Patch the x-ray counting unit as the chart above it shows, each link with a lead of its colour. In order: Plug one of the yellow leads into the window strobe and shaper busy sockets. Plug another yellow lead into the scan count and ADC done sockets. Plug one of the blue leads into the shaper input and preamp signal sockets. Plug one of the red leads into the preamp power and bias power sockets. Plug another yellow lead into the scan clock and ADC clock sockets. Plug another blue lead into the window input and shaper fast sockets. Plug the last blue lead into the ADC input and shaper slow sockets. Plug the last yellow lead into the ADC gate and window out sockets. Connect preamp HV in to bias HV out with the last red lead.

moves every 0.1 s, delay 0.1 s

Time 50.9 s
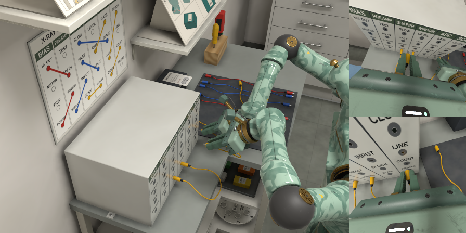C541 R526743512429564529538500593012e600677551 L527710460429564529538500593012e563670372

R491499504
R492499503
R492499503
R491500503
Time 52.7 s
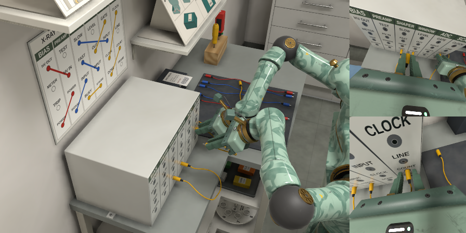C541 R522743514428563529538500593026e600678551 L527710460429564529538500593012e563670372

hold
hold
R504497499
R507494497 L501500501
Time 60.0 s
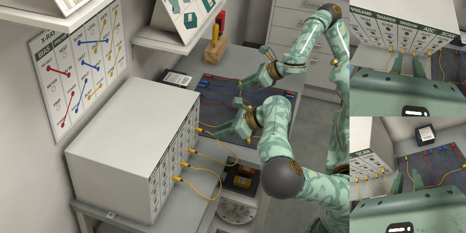C541 R562710540429564531539499592026e643660581 L535710475430564530539499592026e560664390

R502500504 B504449456
B504447455
B503451459
B503461467
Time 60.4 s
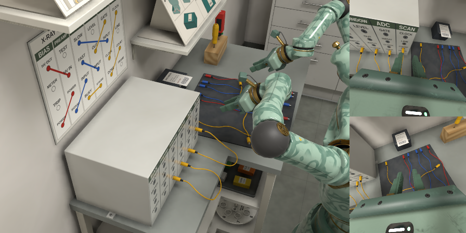C541 R582710576434564539551500586026e670660607 L546710516434564539551500586026e560664430

B502475479
hold
hold
hold
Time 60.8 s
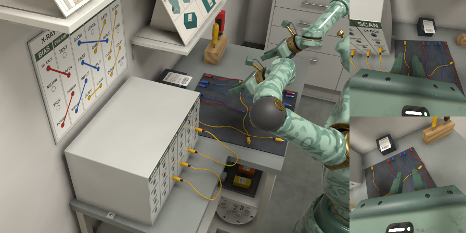C541 R591710588436564542555500583026e678660613 L552710530436564542555500584026e561664440

hold
hold
hold
hold
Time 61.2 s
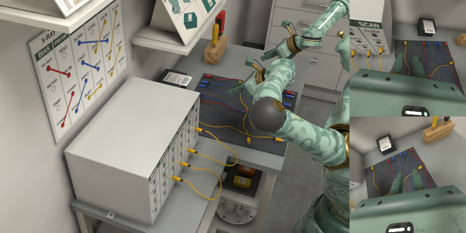C541 R591710588436564542555500583026e678660613 L552710530436564542555500583026e561664440

R501501499499504499500 L497502500
R503503498499508498500 L493505502
R504505496497515496500 L487511503500499500500
R506508495495522495500 L481516504500498500500
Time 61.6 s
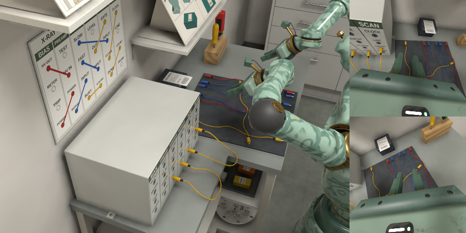C541 R591711587441566546562500579026e674658609 L550711530436564542555500584026e560666441

R509510496494528494500 L478518506500498500500
R512512496493531494500 L479517506500498500500
R513512496491532495500 L485512504
R514512497490533496500 L491508502
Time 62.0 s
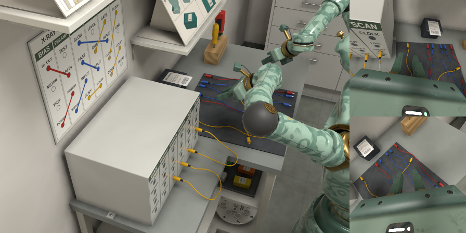C541 R594714586464574557585500553026e665654602 L542718532435565540553500585026e557669443

R514512497490533497500 L496503501
R513513496490533498500
R513513495490533499500
R512512494491533500500
